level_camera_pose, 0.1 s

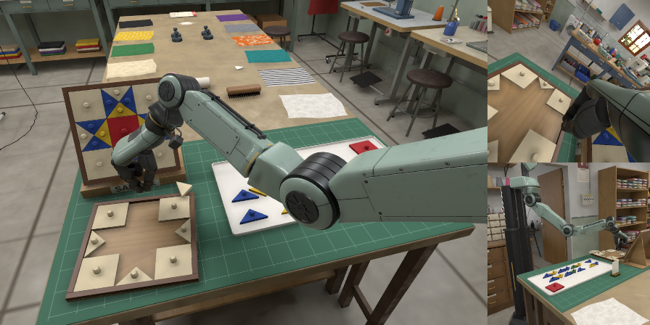R -249 501 530, 1 100 0, -99 1 -13, 0, tips 19 47 149, 23 63 151, 8 52 85, -13 49 76. Base. Camera 583, 0 63 78, 100 0 0
R438625382501600500401501487000t500500500i500500500m500500500r500500500 B500500500

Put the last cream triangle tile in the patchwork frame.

R439625384501600500401501487000t500492499i499509501m500500501r500500501
